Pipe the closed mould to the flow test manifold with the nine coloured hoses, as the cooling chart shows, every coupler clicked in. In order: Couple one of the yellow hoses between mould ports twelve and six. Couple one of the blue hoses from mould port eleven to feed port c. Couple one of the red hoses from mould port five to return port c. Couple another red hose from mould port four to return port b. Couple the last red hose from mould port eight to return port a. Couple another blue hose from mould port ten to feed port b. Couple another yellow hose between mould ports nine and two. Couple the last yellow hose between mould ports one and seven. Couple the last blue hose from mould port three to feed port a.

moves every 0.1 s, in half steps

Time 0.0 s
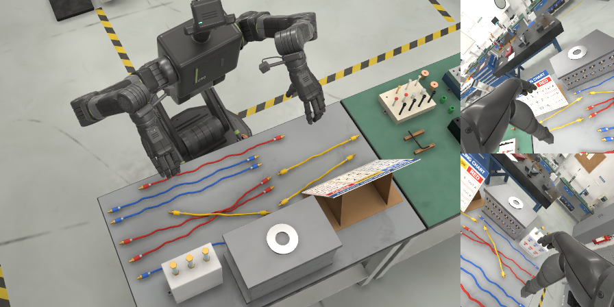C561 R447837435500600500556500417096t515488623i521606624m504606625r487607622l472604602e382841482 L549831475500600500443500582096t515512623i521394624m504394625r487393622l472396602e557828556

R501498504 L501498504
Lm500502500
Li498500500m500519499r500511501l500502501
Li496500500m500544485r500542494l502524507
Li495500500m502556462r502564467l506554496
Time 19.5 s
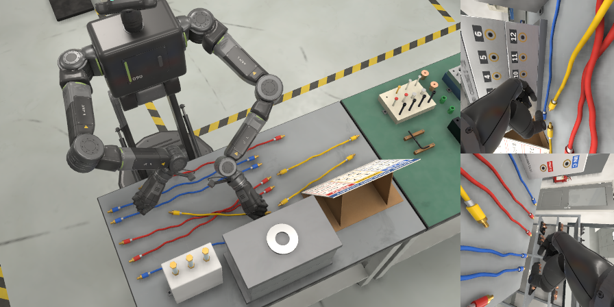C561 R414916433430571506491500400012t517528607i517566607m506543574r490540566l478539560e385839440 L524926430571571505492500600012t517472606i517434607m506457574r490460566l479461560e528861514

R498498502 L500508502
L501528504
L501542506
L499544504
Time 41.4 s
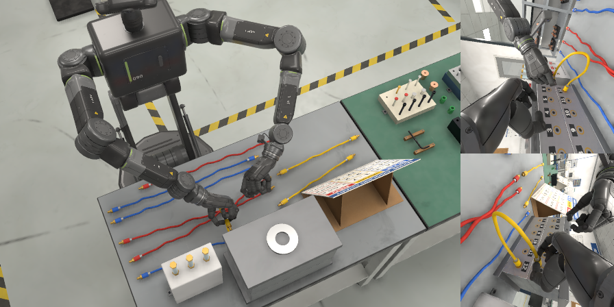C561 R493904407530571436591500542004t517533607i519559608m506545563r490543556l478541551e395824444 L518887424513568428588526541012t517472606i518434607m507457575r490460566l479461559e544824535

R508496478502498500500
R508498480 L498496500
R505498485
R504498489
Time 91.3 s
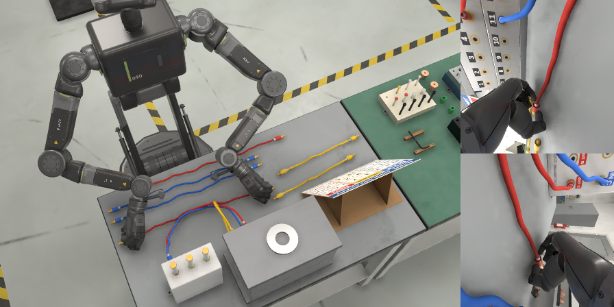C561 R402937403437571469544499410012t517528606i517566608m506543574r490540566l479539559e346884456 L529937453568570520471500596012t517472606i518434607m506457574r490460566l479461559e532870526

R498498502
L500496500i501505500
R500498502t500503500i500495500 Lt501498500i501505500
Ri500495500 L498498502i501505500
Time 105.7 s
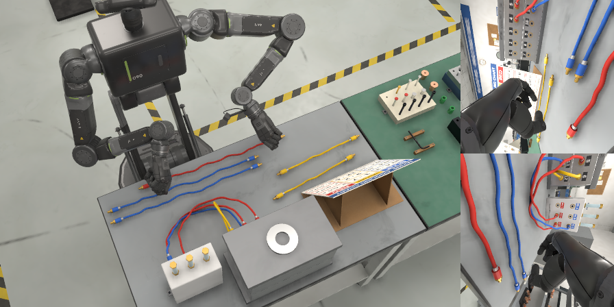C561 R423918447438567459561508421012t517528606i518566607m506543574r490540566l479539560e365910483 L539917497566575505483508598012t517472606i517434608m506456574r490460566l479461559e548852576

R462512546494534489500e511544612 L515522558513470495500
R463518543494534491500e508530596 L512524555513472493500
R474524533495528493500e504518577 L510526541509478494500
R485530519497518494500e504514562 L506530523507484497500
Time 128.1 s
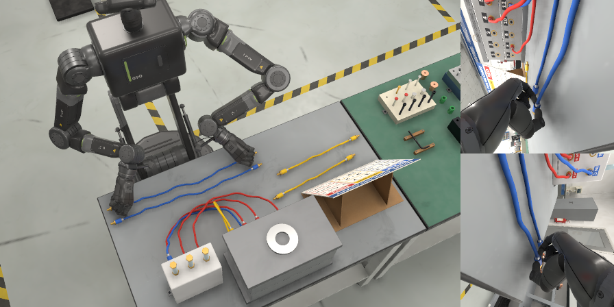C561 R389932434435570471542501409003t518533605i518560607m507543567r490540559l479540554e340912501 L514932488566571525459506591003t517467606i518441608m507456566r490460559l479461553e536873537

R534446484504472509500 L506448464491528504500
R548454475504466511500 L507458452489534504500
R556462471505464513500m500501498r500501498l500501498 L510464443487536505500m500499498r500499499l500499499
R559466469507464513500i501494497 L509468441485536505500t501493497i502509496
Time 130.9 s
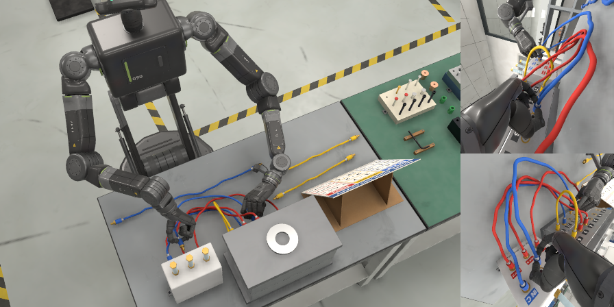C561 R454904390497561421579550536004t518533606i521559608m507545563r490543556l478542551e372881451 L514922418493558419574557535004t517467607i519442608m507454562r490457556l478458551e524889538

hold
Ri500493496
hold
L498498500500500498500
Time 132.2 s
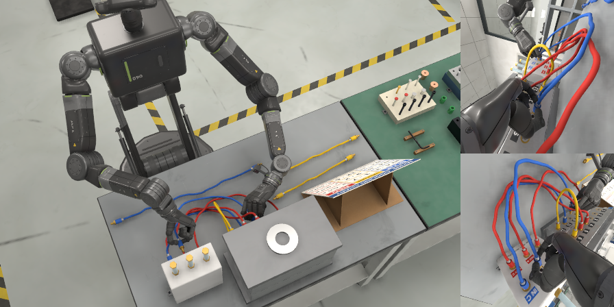C561 R454904388497562422578550537004t518533607i518559608m507545563r490543556l478542551e374879450 L515922416492559420574558535004t518467607i519442609m507454562r490457556l478458551e524888535

R511498482506498501500 L508492478506500501500t501492496
R505496485 L509492484t501490495i501510494m500501501
R504496489 L504494489t501489495i501511494
R504496491 L504496491t501488494i501512493
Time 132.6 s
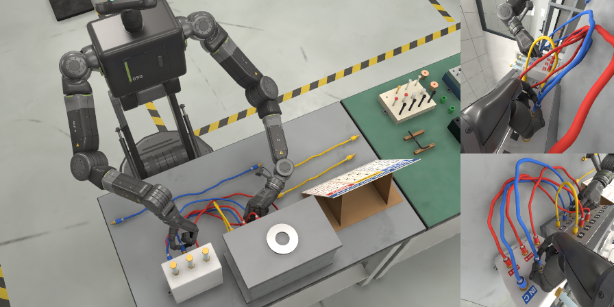C561 R456904385497565424577550539004t518533607i518559608m507545563r490543556l478542551e378877449 L516922412492561421574557537004t518467607i519442609m507455563r490457556l478458551e523886530

R505498493 L502496491t502486493i502514492
R501498494 Lt502485492i503515491
L504496497
hold
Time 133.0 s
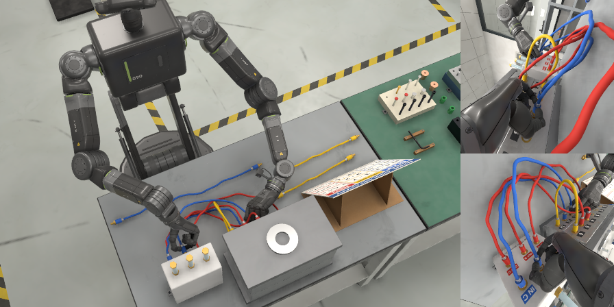C561 R457904384498565424577550540004t518533607i518559608m507545563r490543556l478542551e379876449 L516922412492561421574557537004t518467607i518442609m507455563r490457556l478458551e523886529

Rt500507497i501492495
Rt500509496i502491494
Rt500510495i502489493
Rt501511495i503488493 L501496504
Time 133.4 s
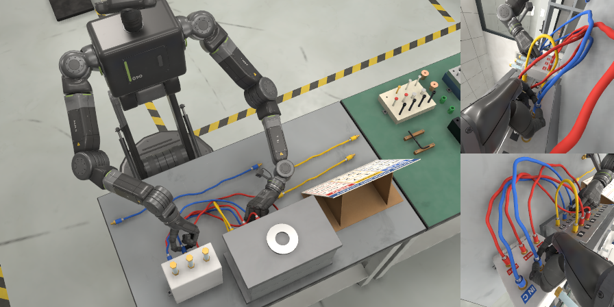C561 R457904383498565424577550540004t518533606i519559608m507545563r490543556l478542551e379876449 L516922412492561421574557537004t519467607i518442609m507455563r490457556l478458551e523886528

Rt501513494i503487492 L498496511
Rt501513493i502486491 L492496522
Rt500512494i497489492 L487496531500500502500
Rt501513494i494490493 L487496527
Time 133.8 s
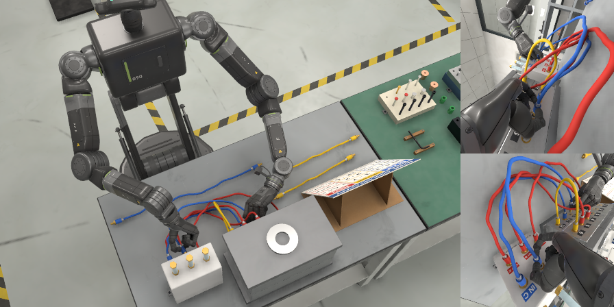C561 R457905383497565424577550539003t516534606i523558607m507545563r490543556l478542551e379876449 L515922415492562422574557537004t519467607i518442609m507455563r490457556l478458551e525887533

Rt503513494i498488492 L495496515
L497498505
Rt502512494
hold
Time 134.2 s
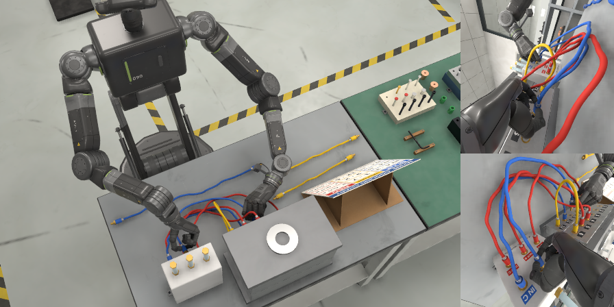C561 R457905384498565424577550540003t518534606i518559607m507545563r490543556l478542551e379876449 L515922417492561422573557537004t519467607i518442609m507455563r490457556l478458551e525887535

hold
hold
L498496500
L498494500
hold
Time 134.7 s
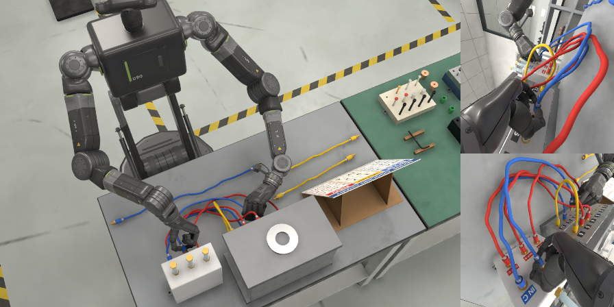C561 R457905384498565424577550540003t518534606i519559607m507545563r490543556l478542551e379876449 L514921417492561422573557537004t519467607i518442609m507455563r490457556l478458551e525887535

hold
hold
L503498493498506498500
L506498487496512499500
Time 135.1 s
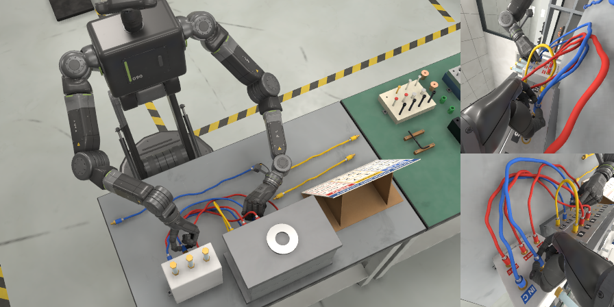C561 R457905384498565424577550540003t518534606i519559607m507545563r490543556l478542551e379876449 L514921417492561422574557537004t519467607i518442609m507455563r490457556l478458551e525887534

L505496481494514499500
L503496483496512499500
L502496489498508500500
L503496493
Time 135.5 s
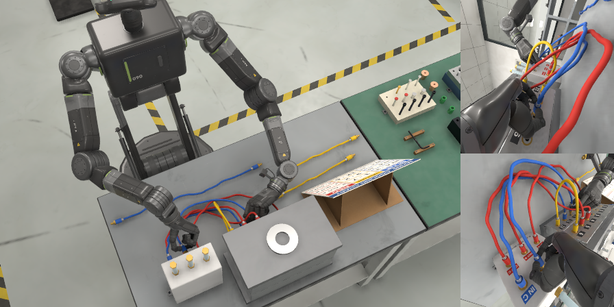C561 R457905383498565424577550540003t518534606i519559607m507545563r490543556l478542551e379876449 L515921413485559420577557528004t519467607i518442609m507455563r490457556l478458551e522885526

L502496498500500500500
hold
hold
hold
L502498500
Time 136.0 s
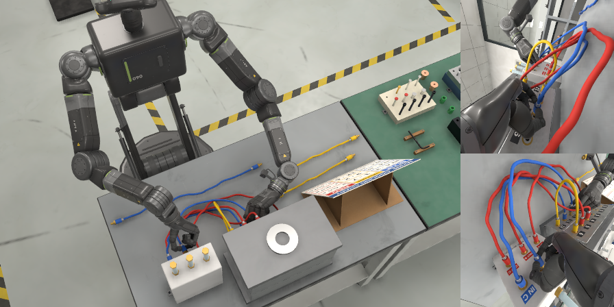C561 R457905383498565424577550540003t518534606i519559607m507545563r490543556l478542551e379876449 L516921412485559420577557527004t519467607i518442609m507455563r490457556l478458551e522884525

L504500497
L503498493
L502498491
hold
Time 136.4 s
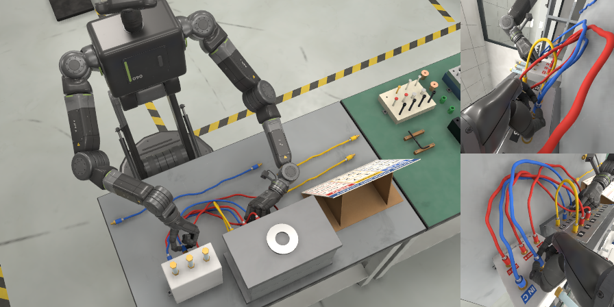C561 R457904384498565424577550540003t518534606i519559607m507545563r490543556l478542551e379876449 L516922411485559420577557527004t519467607i518442609m507455563r490457556l478458551e521884523

L502496498
hold
hold
R501498496t502517491i504482488 L503496495t501479487i504520486
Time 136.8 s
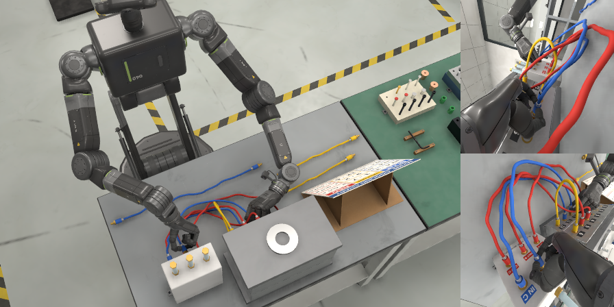C561 R457904384498565424577550540003t518534606i519559607m507545563r490543556l478542551e379876449 L517921411485559420577557527004t519467607i518442609m507455563r490457556l478458551e520883523

R503496493t502519490i504481487 L505496493t502478486i505521485
R504496489i504480487 L506496489t502477486
R505496485 L505496485
R505496485 L505498485
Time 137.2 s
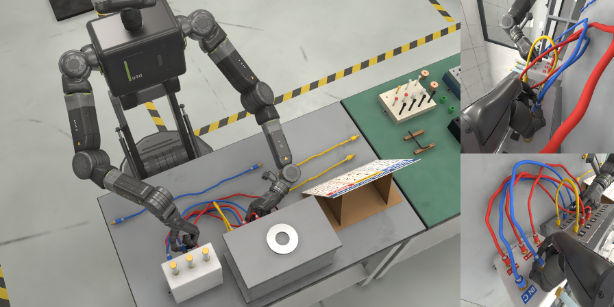C561 R457905383497565424577550540003t519534605i519558607m507545563r490543556l478542551e380876449 L517921410485558420577557527004t519467607i519442609m507455563r490457556l478458551e519882520

R506494487
hold
hold
R506496487
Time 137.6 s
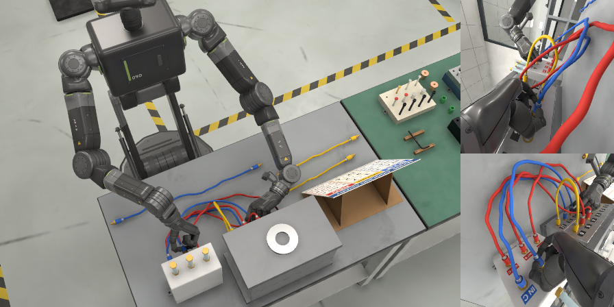C561 R457905383497565424577550540003t520534605i519558607m507545563r490543556l478542551e380875449 L517921410485558420577557527004t520467607i518442609m507455563r490457556l478458551e519882519

R503498485
R505498485
R505494485
hold
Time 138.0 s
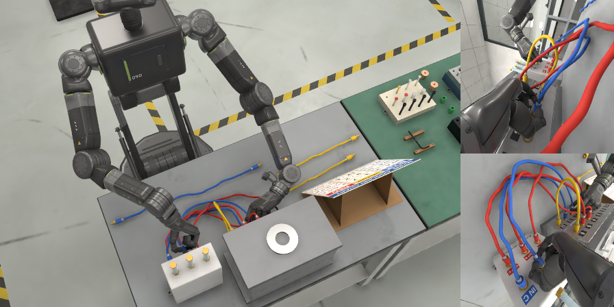C561 R457905383497565424577550540002t520534605i519558607m507545563r490543556l478542551e380875449 L517921410485558420577557527004t520467607i518442608m507455563r490457556l478458551e519882519

Rt500520489i503481488
hold
hold
R505498485
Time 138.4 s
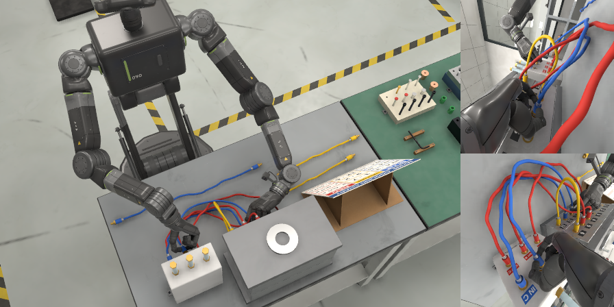C561 R457905383497565424577550540002t520535605i519558607m507545563r490543556l478542551e380875449 L517921410485559420577557527004t520467607i518442608m507455563r490457556l478458551e519882519

R505500485
R505498485
R508494486
hold
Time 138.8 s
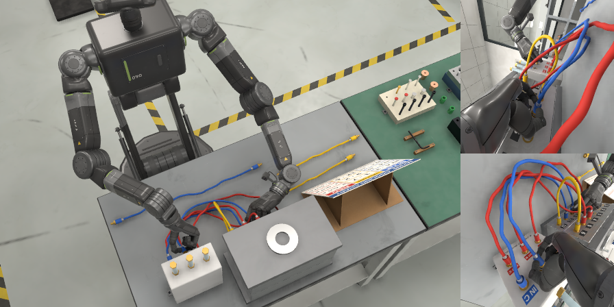C561 R457906382498565424577550540002t520535605i519558607m507545563r490543556l478542551e380875449 L517921410485559420577557527004t520467607i518442608m507455563r490457556l478458551e519882519

hold
hold
R506494489t500513494i502487493 L503498495t500478487i504520486
R504494491t500503499i500496499 L502498500t500485491i503514491m500500503r500502502l501501502
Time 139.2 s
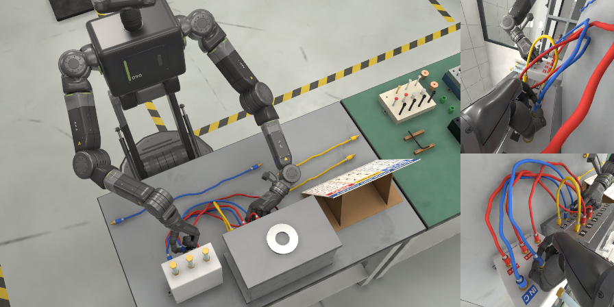C561 R457906382498565424577550540002t520535605i519558607m507545563r490543556l478542551e380876449 L517921410485559420577557527004t520467607i518442608m507455563r490457556l478458551e519882519

R502494491t500499500i501500500 L500500502t498495497i500502497m500502507r500502506l501502505
R501494494t499498500i500501500 Lt498502499i499495499m500501507r500503508l501503507
R497500507t500498501i501501499 L499498504500498502500i500495500m500500506r500501508l501502507
R494498513t499498500i500501499 L495496507500496500500t498503501i499495501m500499504l500501504
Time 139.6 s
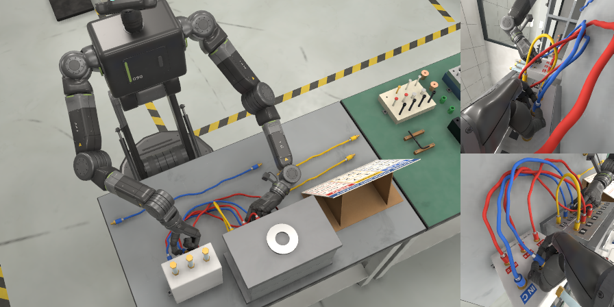C561 R458905381498564424577550539005t521533605i519560607m507545563r490543556l478542551e380875449 L517922410485559420577557528005t519468606i518439607m507457570r490460562l479461556e520883521

R492496514 L489498516500488500500m500500504r500500502
R494496511498500500500 L484500523498484498500r500500501l500500501
R491496516494502499500t500500499 L488500521498486500500
R488498521491502498500t499500500i500501500m500499504r500498504l500499503 Li500499499
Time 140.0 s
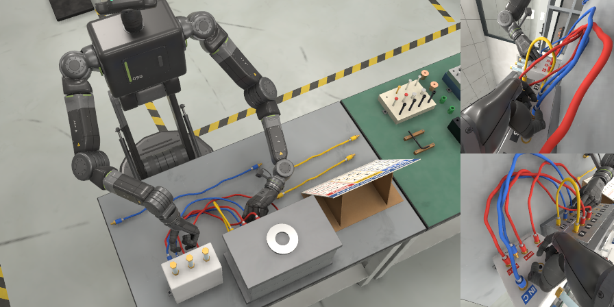C561 R457905384497563423578550538007t520531605i519561607m507545563r490543556l478542551e378877449 L516922413492558419575557534009t517470607i517435608m507457574r490460566l479461560e522888531

R489500516493502497500i499502501m500498507 Li500500499
Rt498499501m500498507r500498507l501498506
R498498500m500499507r500500504
Rm500500505r500500504l500500503 Li500501500
